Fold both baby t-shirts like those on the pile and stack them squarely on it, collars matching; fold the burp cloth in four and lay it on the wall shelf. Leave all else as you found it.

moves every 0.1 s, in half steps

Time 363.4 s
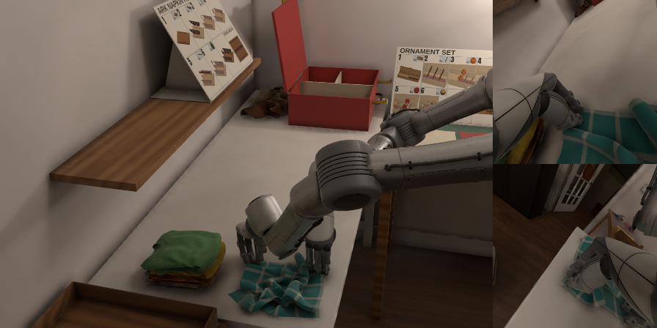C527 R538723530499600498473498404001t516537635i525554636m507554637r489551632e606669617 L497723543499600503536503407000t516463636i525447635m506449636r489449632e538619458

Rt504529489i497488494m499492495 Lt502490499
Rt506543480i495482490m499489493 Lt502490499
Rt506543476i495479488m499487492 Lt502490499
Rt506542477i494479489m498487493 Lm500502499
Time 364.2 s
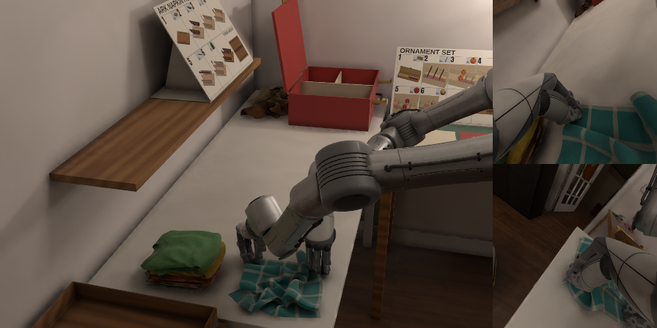C527 R538723530499600498473497404000t518544634i526554635m505552635r489551632e606669617 L497723543499600503536503407000t518455635i525447635m506448635r489449632e538619458

Rt505540478 Lt506458476
Rt505539478 Lt506458476
Rt505539478 Lt506458476
Rt505539478 Lt506459476
Rt505539478 Lt506459476
R504502501t505539478 L502500500t506459476
R504498503t505539478 L502496502t506459476
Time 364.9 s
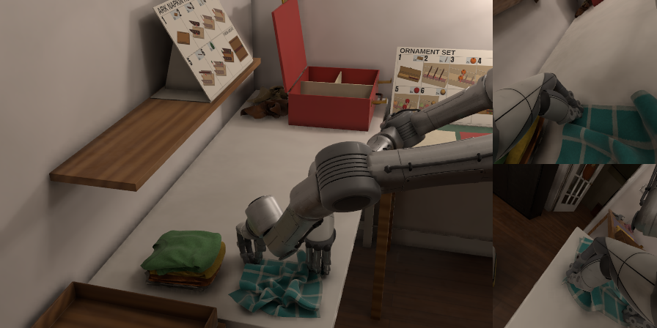C527 R538723530499600498473497404000t518544634i526554635m505552635r489551632e606669617 L497723543499600503536504407000t518453634i526447635m506449635r489449632e538620458

R504490503t505539478 L501488504t506459476
R503482505t505539478 L503478505t506459476
R505476505t505539478 L503472505t506459476
R505474505t505539478e493480509 L503474505t506460476
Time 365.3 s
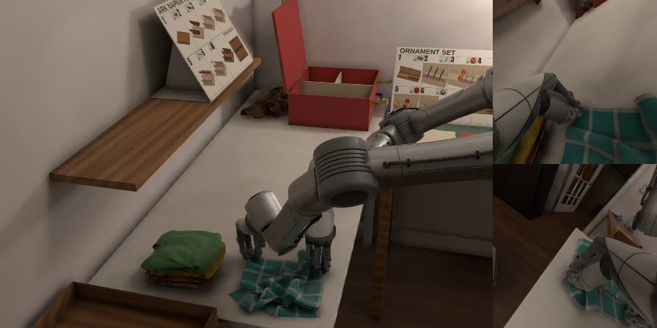C527 R539720531499600498473497404000t518545634i526554635m505553635r489551632e606668618 L496720544499600504536504407000t518453634i526447635m506449635r489449632e538616458

R504478503t505539478e493482507 L503480505t506460476
R502486502t505538478 L502486502t506460476
R502494502t505538478 L502494500t505460477
Rt505538478 Lt505460477
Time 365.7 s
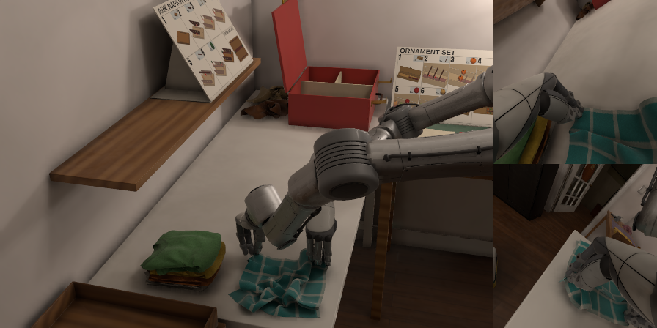C527 R539717531499600498473497404000t518545634i526554635m505553635r489551632e605665620 L496717545499600504536504407000t518453634i526447635m506449635r489449632e538614458

Rt505538478 Lt505460477
Rt505538478 Lt505460477
R504496501t505538478 L502496500t505460477
R506484503t505538478 L501484504t505460477
R507470507t505538478 L499470508t505460477
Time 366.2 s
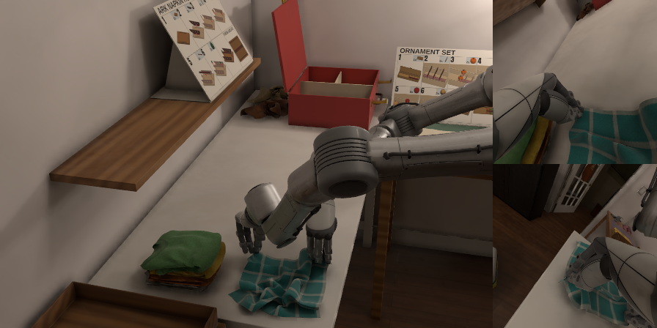C527 R539715532499600498473497404000t518545634i526554635m505553635r489551632e605665620 L496715546499600504536504407000t518453634i526447635m506449635r489449632e538613459

R512452512t505538478 L498450514t505460477
R516438514498500500500t505538478 L497438518t505460477
R516432516t505538478 L497430522t505460477
R514432516t505538478 L495430521t505460477
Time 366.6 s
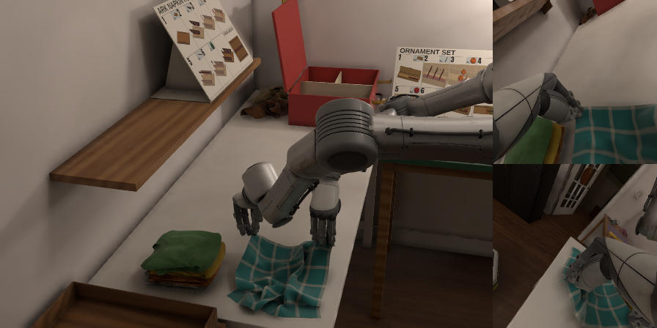C527 R541704534499600497473497404000t518545634i526554635m505553635r489551632e605660625 L495704549499600504536504407000t518453634i526447635m506449635r489449632e538602462

R514432518498500500500t505538478 L495430521t505460477
R514430518t505538478 L495432521t505460477
R516432518496500499500t505538478 L497432524502502502500t505460477
R514432518496500499500t505538478 L499432524504502503500t505460477
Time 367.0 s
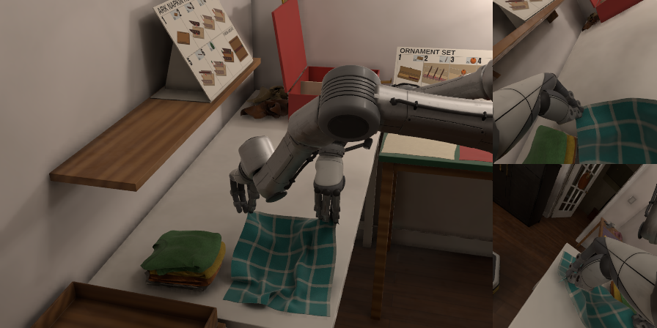C527 R544689539498600495473494404000t518545634i526554635m505553635r489551632e606653631 L493689554498600505535505406000t518453634i526447635m506449635r489449632e540590467

R514432518496498501500t505538478 L499432522504500503500t505460477
R514432518494498501500t505538478 L497430522506500501500t505460477
R514434518494500501500t505538478 L499430522506500501500t505460477
R511432520494500501500t505538478 L499432522506500503500t505460477
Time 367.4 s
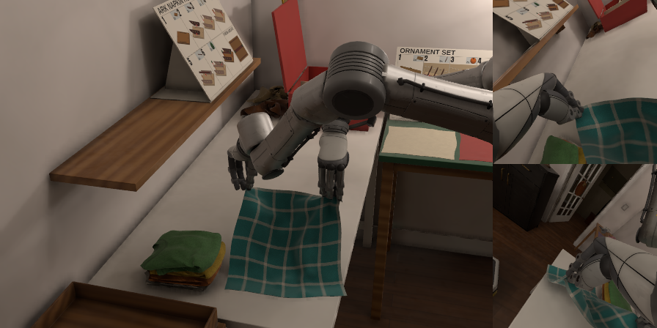C527 R547675543497600491474490404000t518545634i526554635m505553635r489551632e608647636 L493675559497600508535509407000t518453634i526447635m506449635r489449632e543580470

R511432520494500501500t505538478 L501432522506500503500t505460477
R511432520494500501500t505538478 L501432520508500503500t505460477
R509432522494500501500t505538478 L501430520508500503500t505460477
R509432520492500501500t505538478 L501432518508500503500t505460477
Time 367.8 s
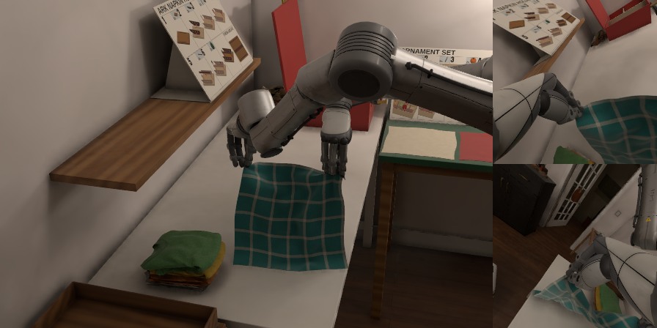C527 R548661547495599486474486405000t518545634i526554635m505553635r489551632e609640641 L492661564495599513535514407000t518453634i526447635m506449635r489449632e546573470

R509432520492500501500t505538478 L503432521508500503500t505460477
R511434520492500501500t505538478 L503434519508500503500t505460477
R508444517494500501500t505538478 L504444515508500503500t505460477
R506460511494500501500t505538478 L505458511506500501500t505460477
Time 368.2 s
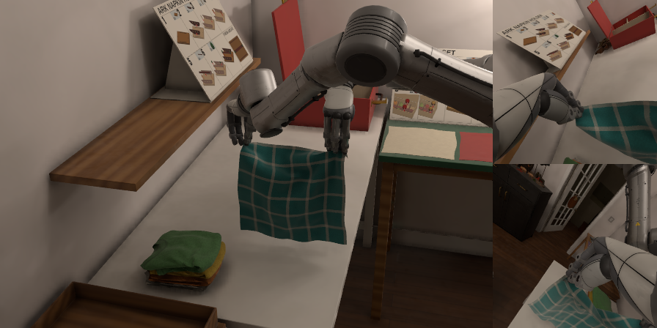C527 R550648551494598481474480406000t518545634i526554635m505553635r489551632e612634645 L493648568493598518534520408000t518453634i526447635m506449635r489449632e549566470

R503478505t505538478 L503478505504500501500t505460477
Rt505538478 Lt505460477
Rt505538478 Lt505460477
Rt505538478 Lt505460477
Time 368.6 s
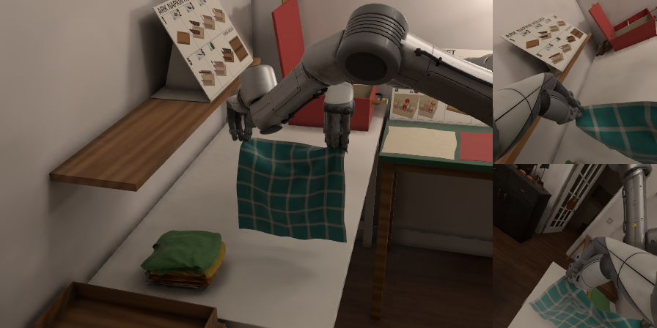C527 R550647551494598480474479406000t518545634i526554635m505553635r489551632e612633646 L493647569493598519534521408000t518453634i526447635m506449635r489449632e549565470

Rt505538478 Lt505460477
Rt505538478 Lt505460477
Rt505538478 Lt505460477
R503500496t505538478 L503498496t505460477
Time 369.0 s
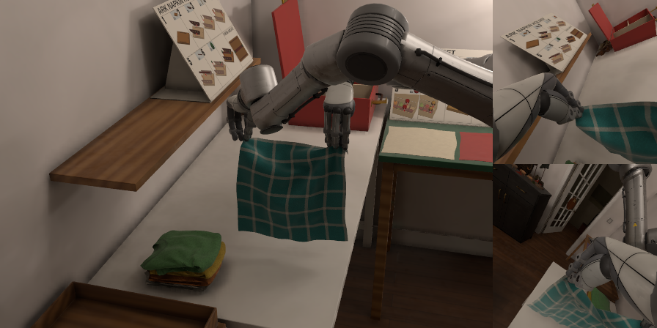C527 R550647551494598480474479406000t518545634i526554635m505553635r489551632e612633646 L493647569493598519534521408000t518453634i526447635m506449635r489449632e549566470

Rt505538478 Lt505460477
Rt505538478 Lt505460477
Rt505538478 Lt505460477
Rt505538478 Lt505460477
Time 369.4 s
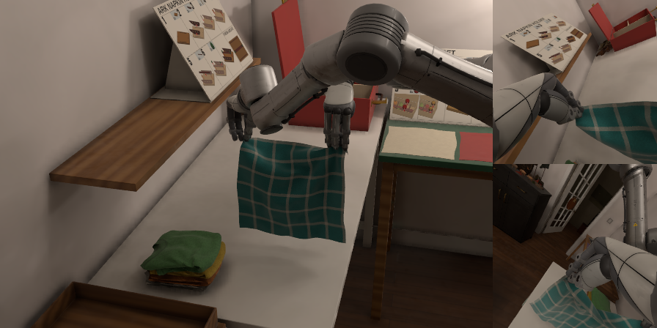C527 R550647551494598480474479406000t518545634i526554635m505553635r489551632e612634646 L493647569493598519534521408000t518453634i526447635m506449635r489449632e549565470

Rt505538478 Lt505460477
Rt505538478 Lt505460477
Rt505538478 Lt505460477
Rt505538478 Lt505460477
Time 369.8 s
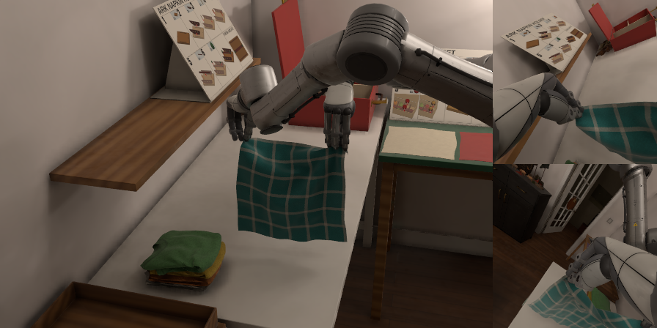C527 R550647551494598480474479406000t518545634i526554635m505553635r489551632e612634646 L493647569493598519534521408000t518453634i526447635m506449635r489449632e549565470

Rt505538478 Lt505460477
Rt505538478 Lt505460477
Rt505538478 Lt505460477
Rt505538478 Lt505460477
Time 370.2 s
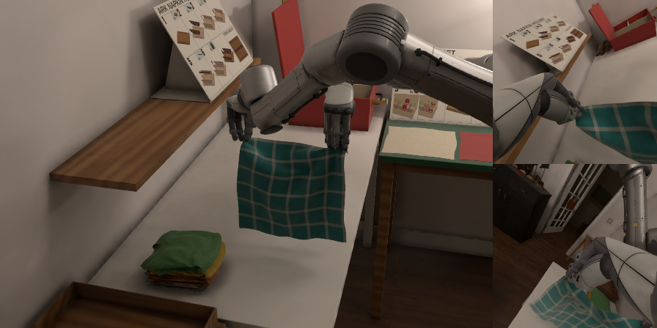C527 R550647551494598480474479406000t518545634i526554635m505553635r489551632e612634646 L493647569493598519534521408000t518453634i526447635m506449635r489449632e549565470

Rt505538478 Lt505460477
Rt505538478 Lt505460477
Rt505538478 Lt505460477
Rt505538478 Lt505460477
